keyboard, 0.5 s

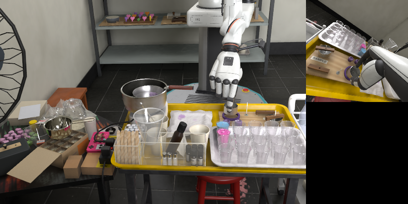R 268 591 1148, 1 100 0, -33 0 -94, 27, tips 21 34 176, 21 101 178, 9 64 89, -14 61 79, -31 59 72. Base. Camera 661, -2 44 90, 100 5 0

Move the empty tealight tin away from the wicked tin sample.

> d1 f8 s6 x15
